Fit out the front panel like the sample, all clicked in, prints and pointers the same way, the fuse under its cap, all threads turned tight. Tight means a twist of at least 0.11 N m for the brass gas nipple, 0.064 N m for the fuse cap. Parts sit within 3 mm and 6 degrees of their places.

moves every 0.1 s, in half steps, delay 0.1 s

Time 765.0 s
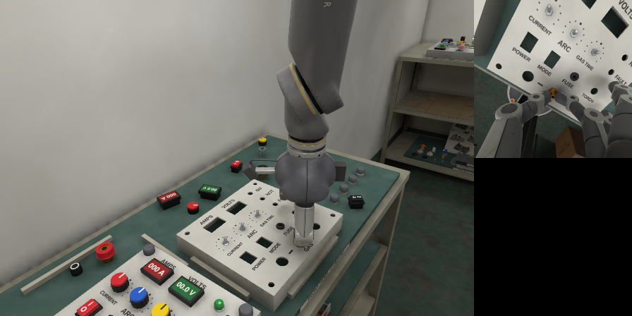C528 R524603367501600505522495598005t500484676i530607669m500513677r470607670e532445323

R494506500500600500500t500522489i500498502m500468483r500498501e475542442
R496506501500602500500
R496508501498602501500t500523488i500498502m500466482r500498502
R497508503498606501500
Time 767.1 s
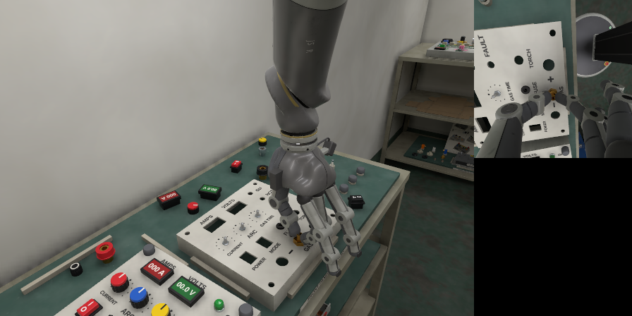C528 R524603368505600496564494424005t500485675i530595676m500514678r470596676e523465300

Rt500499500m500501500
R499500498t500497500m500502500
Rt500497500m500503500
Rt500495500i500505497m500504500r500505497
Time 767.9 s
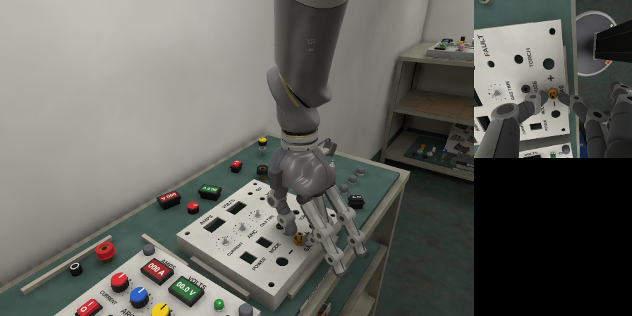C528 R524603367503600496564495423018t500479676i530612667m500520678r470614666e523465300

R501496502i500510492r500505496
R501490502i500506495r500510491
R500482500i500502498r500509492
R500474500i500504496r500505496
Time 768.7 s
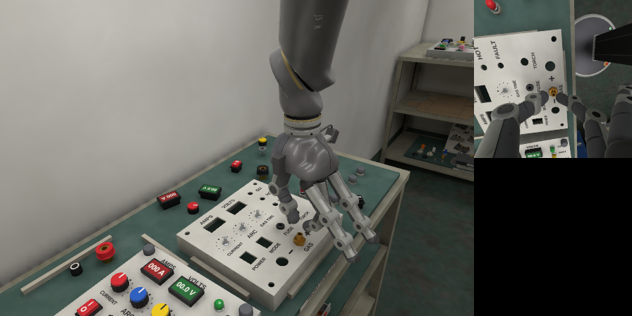C528 R526597372503600496566495425006t500482674i530620661m500512675r470623658e524460303

R540500589500484500500t500501500i500504496m500501501r500501499
R548502604500482500500t500497501m500507503r500501499
R550504609500480500500
R551506611500480500500t500496502i500503497r500505496
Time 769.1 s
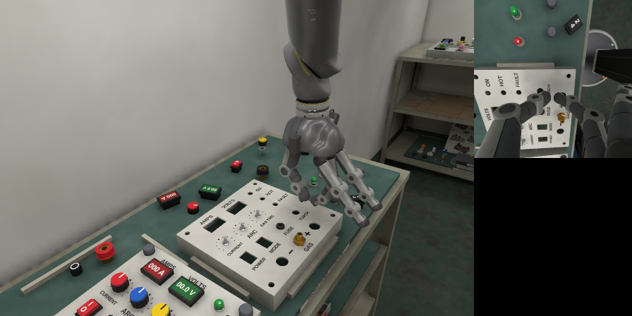C528 R536598394504600496576495435010t500482675i530620661m500515677r470621660e521461325

R550510609500480500500m500502501
R552512608502480499500i500503497r500502498e501526601
R550514609503482500500i500506494e508530600
R551512611501482502500e516528604
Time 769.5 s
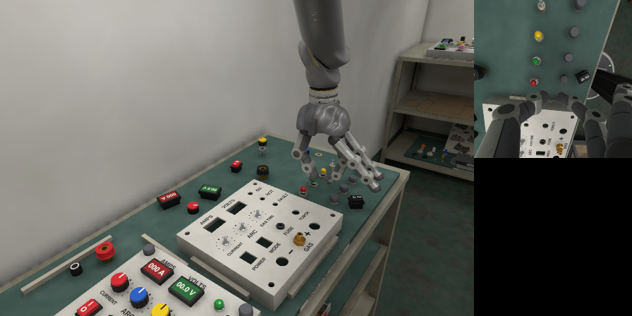C528 R547600418505600497585494448014t500480676i530618663m500518678r470625657e521466349

R553512613500480500500e524528603
R551514611503480500500
R547514599503482500500
R540512582503486500500
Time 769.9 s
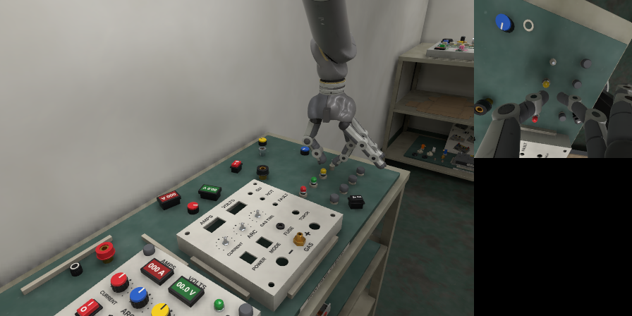C528 R557603440505600497591494459014t500480676i530619662m500517678r470625657e526471367

R526510559503490500500
R514506532
R503502513501498502500
hold
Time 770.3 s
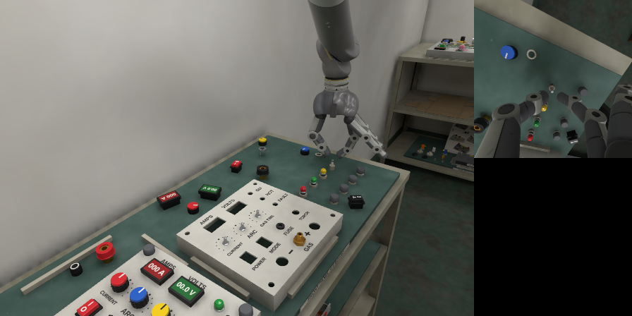C528 R562605451505600498594495466014t500480676i530619662m500517678r470625657e531476378

hold
hold
R499514498
R497526497502502499500t500501500m500499500
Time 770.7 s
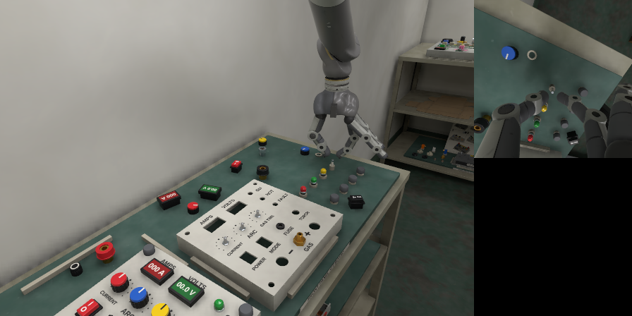C528 R562605451504600498594495466014t500480676i530619662m500517678r470625657e531476379

R500528497t500504499i500504496m500494498r500498502
R499522498500500500500t500503500i500506495m500497500r500500499
R500512500t500505500m500496500r500500499
Rt500504500m500497501r500501499
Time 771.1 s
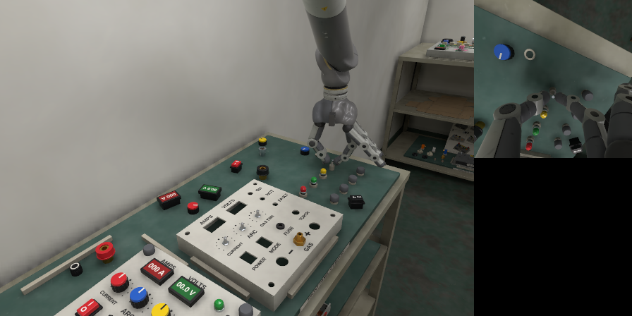C528 R561611451505600498594495465007t500483676i530622659m500514678r470623658e530480380

Rt500505500m500496500
Rt500505500m500495500
Rt500502499m500496498r500499501
Rt500504498i500497503m500492496r500494505
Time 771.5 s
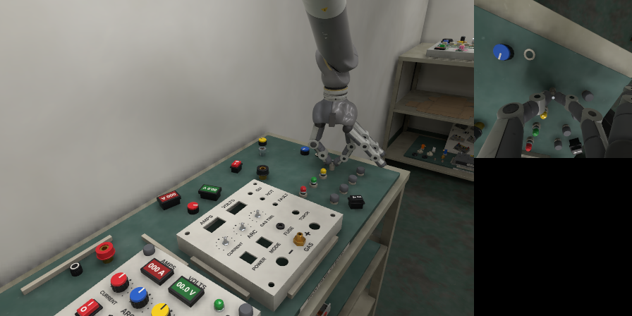C528 R561611451505600498594495465003t500486676i530625657m500512679r470625657e530480380

Rt500504497i500491507m500491495r500493506
Rt500506497i500491508m500491496r500492506
R500498500t500506498i500492506m500491497r500492506
R500488500i500492506r500492506
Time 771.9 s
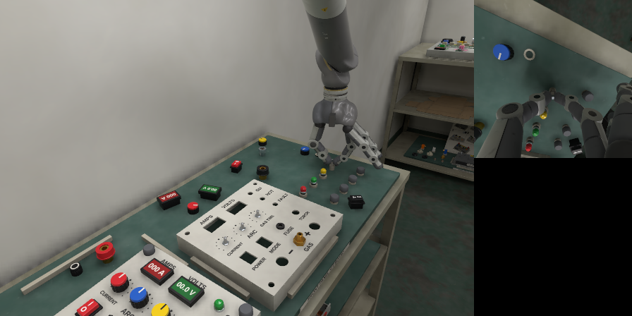C528 R561611451505600498594495465001t500486675i530617664m500511677r470617663e530480380

R500476500i500492505r500492505
R500454500i500492505r500492505
R499438498500498500500i500492505r500492505
R491438486499496498500i500492505r500492505
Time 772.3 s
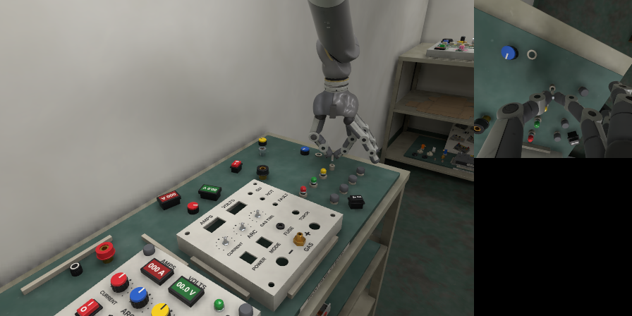C528 R561601451505600499594495466001t500486676i530606671m500511678r470606671e531473377

R483450470499494498500r500492505
R464470444500486500500r500493504
R450488422500480500500e478468430
R440496407499478498500e476472418
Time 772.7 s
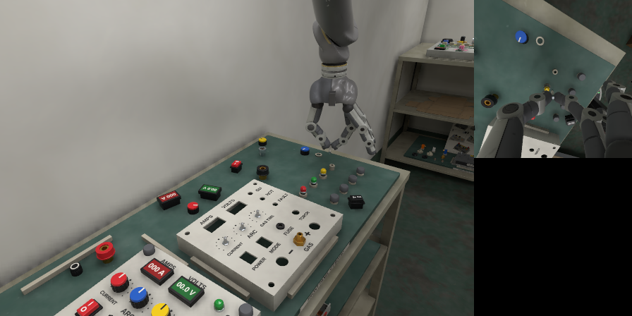C528 R556594442505600499596495473001t500486676i530600675m500511678r470598675e530466369

R436500402499476498500e481472415
R435502401498474501500e485472413
R435502398498474501500e489472412
R435506398499476498500e493476414
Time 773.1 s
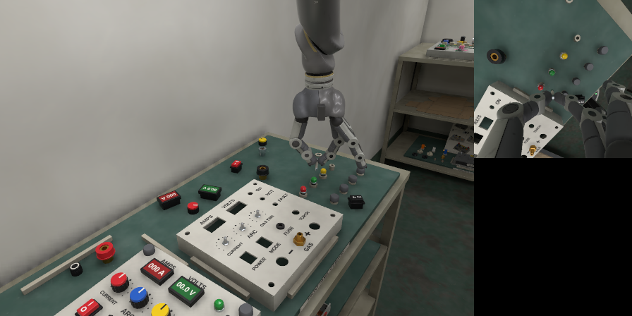C528 R540594417505600500600495494001t500486676i530600675m500511678r470597676e525458345

R435508398499476498500e496480414
R435508398500474500500e500486416
R434510399498476501500
R440510404497478500500
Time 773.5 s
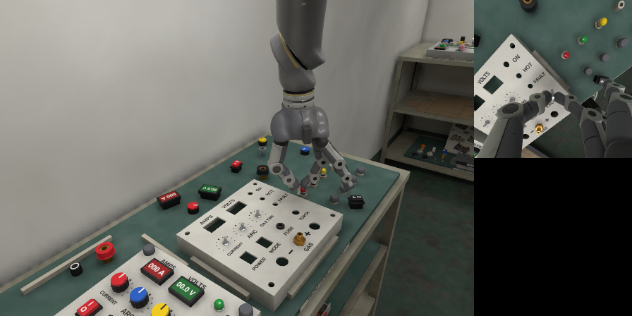C528 R527596397505600501599494511001t500486676i530600675m500511678r470597676e525455331

R445510416497478500500
R460510437500484500500
R475508461500490500500
R489506483498496501500
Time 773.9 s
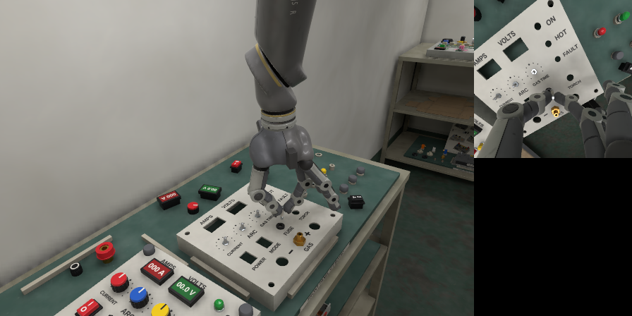C528 R517598380506600502597494525001t500486676i530600675m500511678r470597676e526454317

R497504497
hold
hold
hold
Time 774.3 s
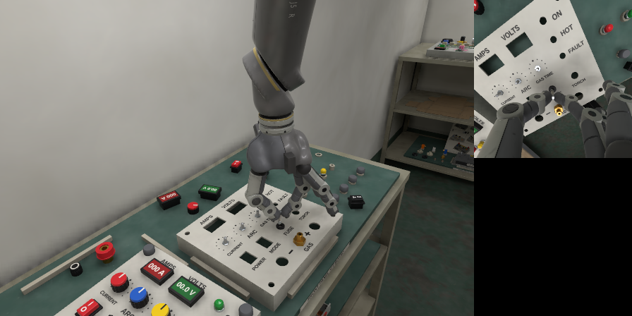C528 R516599379505600501596495526001t500486676i530600675m500511678r470597676e526454316

R500502500
R501506502
R503510500
R502512499
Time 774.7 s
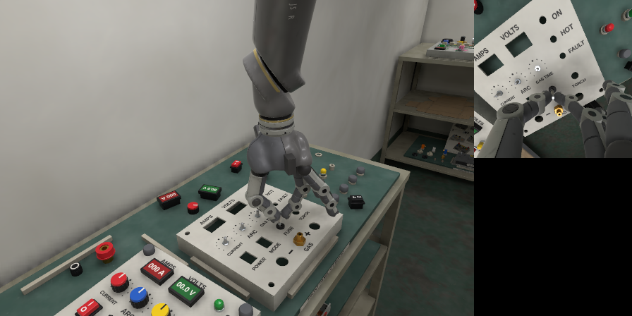C528 R516600379505600501597495526001t500486676i530600675m500511678r470597676e525455316

R500508500
R501502502
R501500502
hold
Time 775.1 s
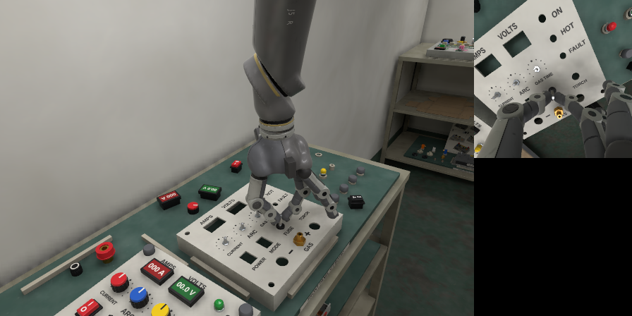C528 R516601379505600501597495526001t500486676i530600675m500511678r470597676e525456317

hold
R500508500
R500514500
R500514500
R500510500t500504498m500493497
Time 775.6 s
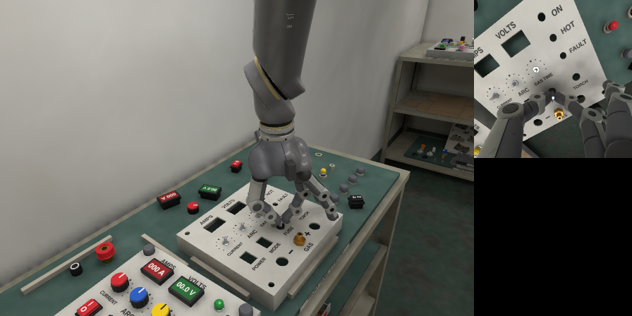C528 R516603379505600501597495526001t500486676i530600675m500511678r470597676e524457317

R500506500t500501499m500498499
Rt500499500m500501500
Rt500498500m500502500
Rt500497500m500503500
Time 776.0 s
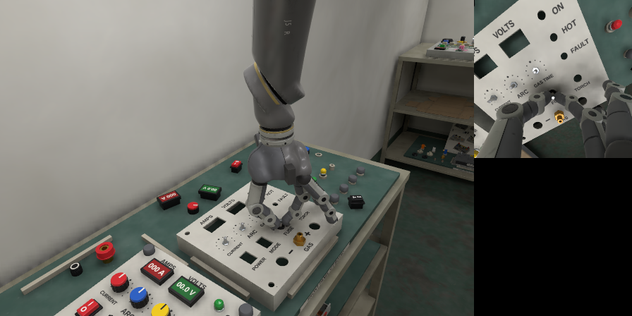C528 R516604379505600501597495526003t500485676i530600675m500512678r470597676e523458318

Rt500495500m500504500
Rt500496500i500502499m500504500r500502499
Rt500498500i500505497r500505497
hold
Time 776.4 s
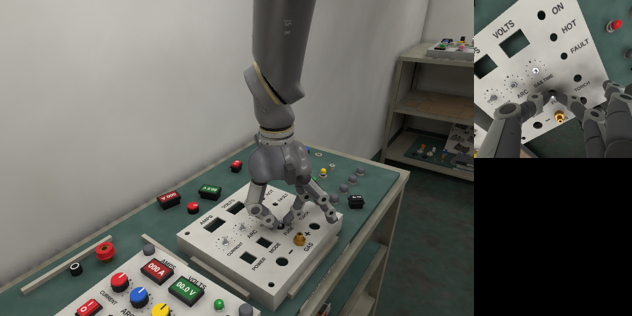C528 R516604379505600501597495526011t500482676i530600675m500516678r470597676e523458318

hold
R500490500t500496500i500507496m500504500r500508496
R500480500t500492500i500513491m500508500r500514491
R500468500t500492500i500512491r500516489
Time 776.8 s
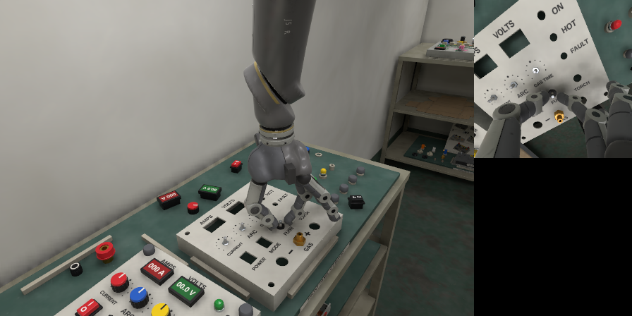C528 R516603379505600501597495526014t500480676i530606671m500518678r470603672e523457318

R501464502i500510492r500513490
R511474509i500509493r500510492
R525486523i500507494
R546496545r500504497
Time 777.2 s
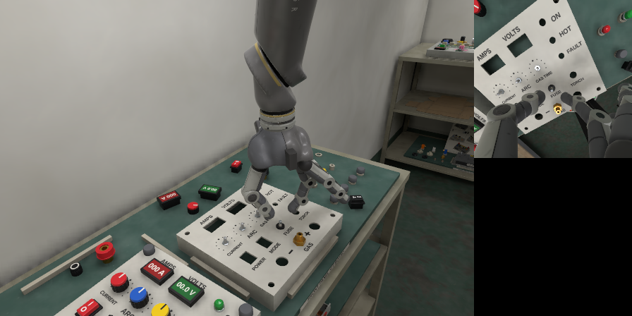C528 R517597380505600501597495526029t500473676i530620661m500525678r470620661e527453316

R564500564r500502498e499496561
R577500576i500504496r500501499
R584502581i500505496
R585508583r500504496
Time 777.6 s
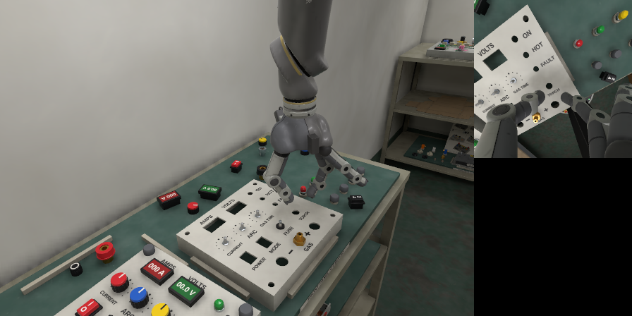C528 R530596393505600501597495526029t500473676i530620661m500525678r470622659e527451329

R585514583
R585520583i500501499
R584524581
R584526581
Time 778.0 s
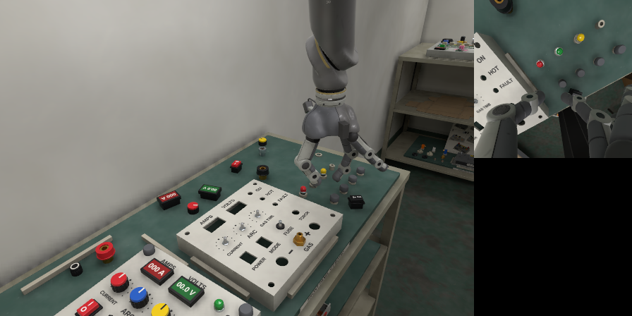C528 R549599411505600501597495526029t500473676i530625657m500525678r470622660e530453351

R582526580e523532590
R569524567
R554522552
R530516530
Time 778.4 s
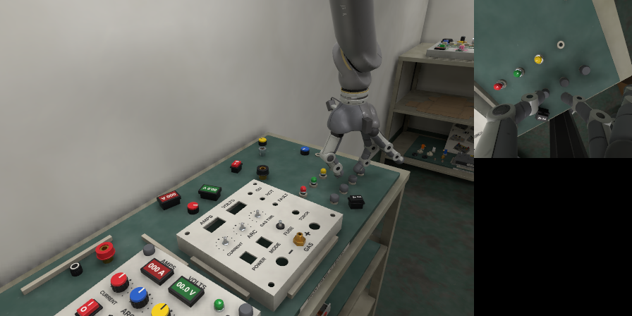C528 R566605428505600501596495526029t500473676i530625657m500525678r470622660e535460372

R513508513
hold
R500500500
hold
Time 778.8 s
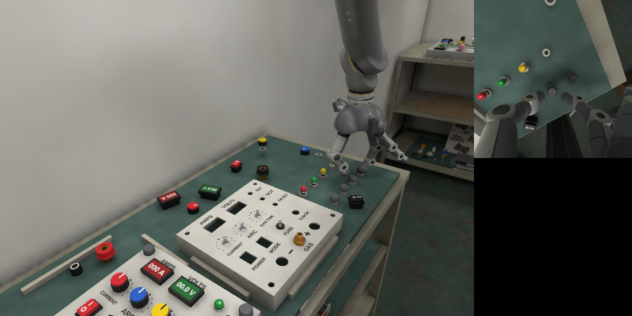C528 R571608432505600501597495526029t500473676i530625657m500525678r470622660e537462377

hold
R500514500
R499528498m500498500r500503497
R499530498t500503499i500498502m500494498r500502498
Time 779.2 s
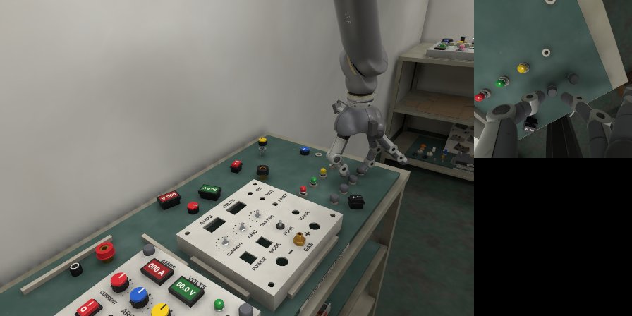C528 R571610432505600501597495526029t500473676i530625657m500525678r470622660e537463377

R500522500t500503500i500499500m500496500r500503497
R500512500t500504500m500495500
Rt500504501i500501499
Rt500504500m500495500
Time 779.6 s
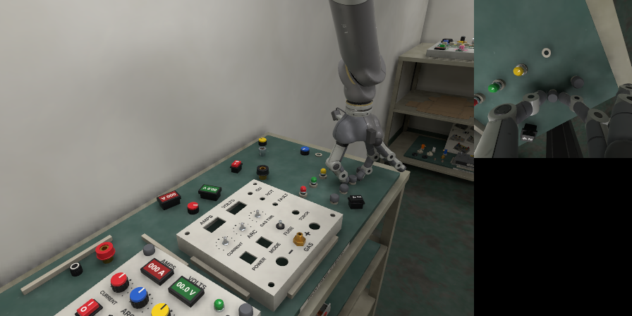C528 R570614432505600501597495526021t500476676i530620661m500520678r470621661e537466380

Rt500499500m500499500
Rt500502499i500502498m500495498r500503497
Rt500505498i500498501m500491496r500499500
Ri500497503m500492497r500498501
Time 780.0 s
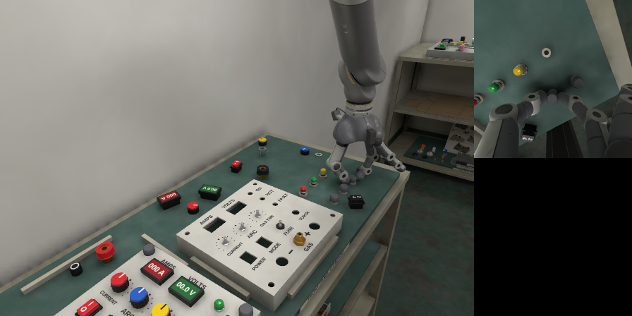C528 R570614432505600501597495526018t500477676i530620661m500518678r470619662e537466380

Rt500501500i500501499m500498500r500501499
Rt500499500i500505496m500502501r500505496
Rt500497501m500503501
Rt500496500m500504500
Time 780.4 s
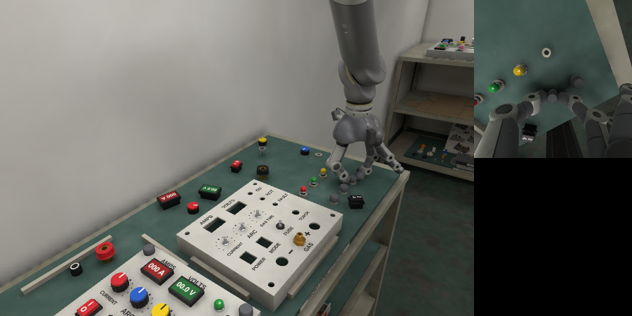C528 R570614432505600501597495526021t500476676i530622660m500520678r470618663e537466380

Rt500495500m500505500
Rt500498500i500501499m500505500r500503497
Ri500502498r500504496
R500498500r500505496
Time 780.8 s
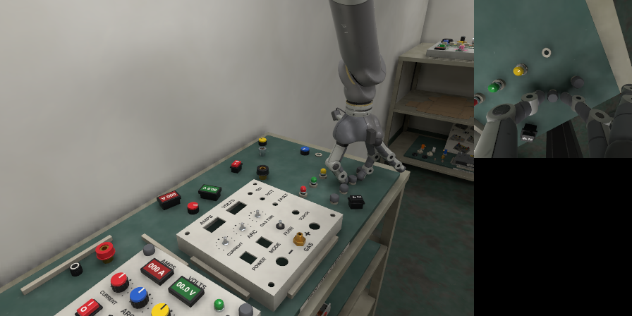C528 R570614432505600501597495526029t500472676i530623659m500525678r470619662e537466380

R500490500
R500482500
R500472500r500504496
R500468500
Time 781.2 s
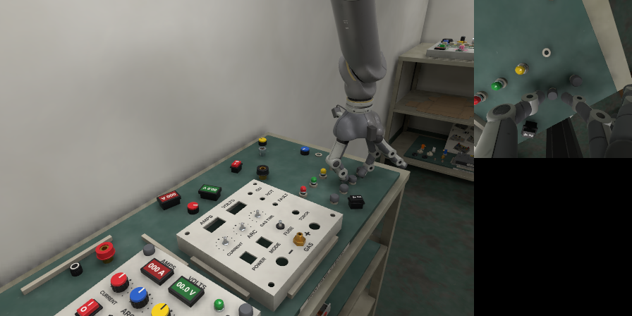C528 R570611432505600501597495526030t500473676i530624657m500526679r470622660e537465379

R500478500r500504497
Rr500505496
Rr500503497
R500502500
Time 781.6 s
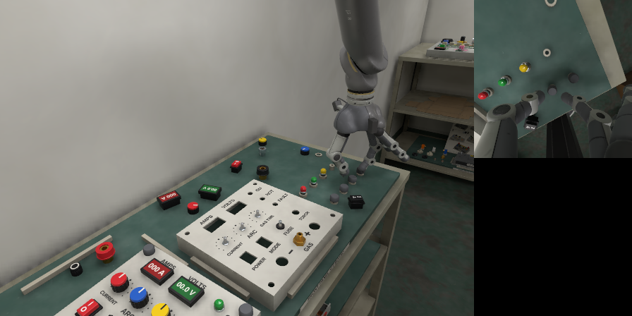C528 R570607432505600501597495526030t500473676i530624657m500526679r470625657e537462377

Rr500501499
R500502500
hold
hold
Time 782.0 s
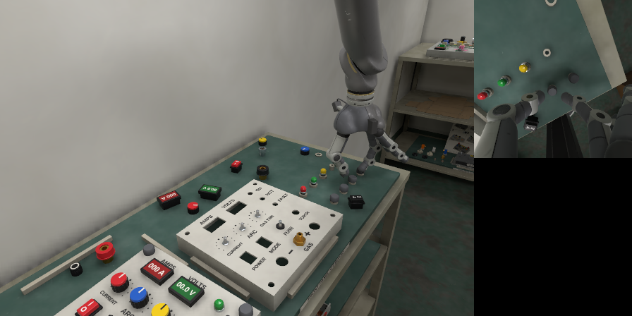C528 R570608432505600501597495526030t500473676i530624657m500526679r470623658e537462377

Rr500502498
hold
R500502500
R500514500
R500526500t500501499m500498499r500502498
R499528498t500501500
R500522500t500504500m500495500r500502498
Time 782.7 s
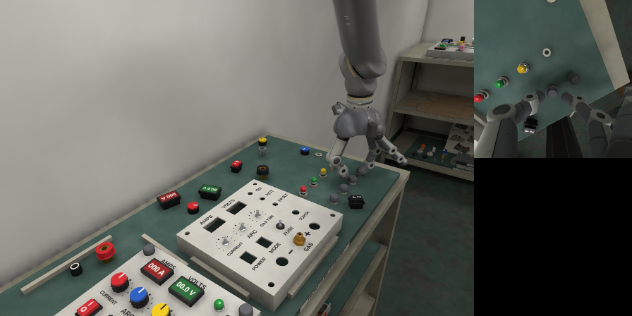C528 R570612432505600501597495526028t500473676i530624657m500525678r470623659e537465379

R500512500t500504500
Rt500505500m500495500
Rt500505500m500495500
Rt500505500m500495500
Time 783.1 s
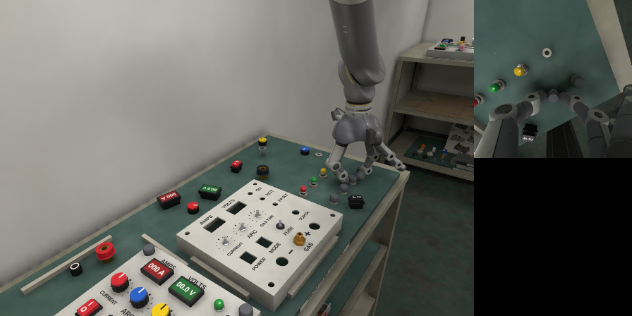C528 R570614432505600501597495526021t500477676i530624657m500521678r470622659e537466380

Rt500501500m500497499
Rt500503499i500497503m500492497r500500499
R502498499t500506497i500493506m500488495r500496503
R502490499t500507497i500493506m500488495r500493506
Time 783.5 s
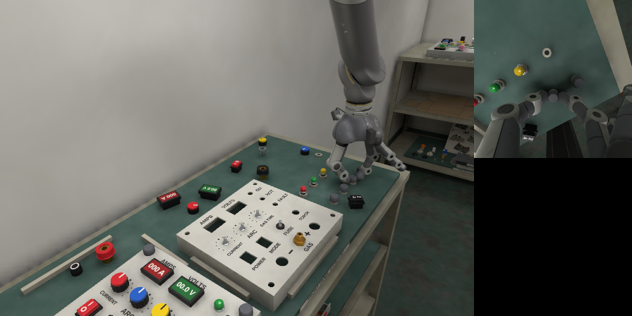C528 R570614432505600501597495526017t500478676i530623658m500519678r470620661e537466380

R499476498t500508497i500492506m500487495r500494505
R490454488500496500500i500492506r500495503
R478436471500492500500i500492506m500488496r500496503
R461426444500488500500i500492505r500498502
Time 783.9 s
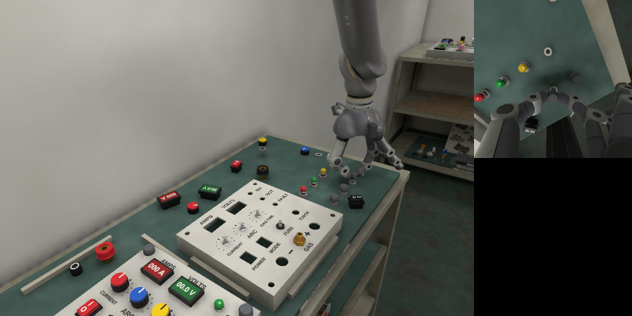C528 R569608431505600501596495527016t500479676i530614665m500518678r470611668e537461376

R444430421500484500500i500492505e492434397
R433450405500480500500e490444391
R430472397499476498500i500494504r500498501
R430488397499476498500i500495503r500496502
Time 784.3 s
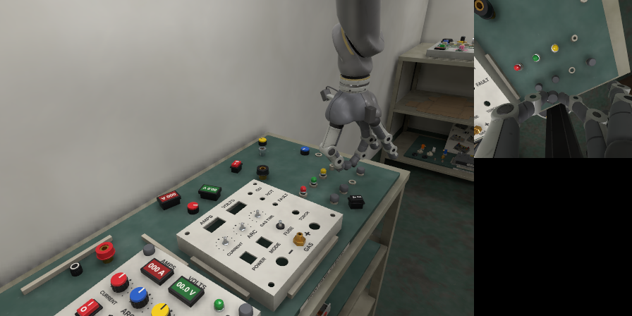C528 R558594415504600503592495538016t500479676i530605672m500518678r470608670e536447356

R430498397499476498500
R430502397497476500500i500499500r500495502
R427502397498478501500r500495503
R427500397500478500500i500499500r500494503
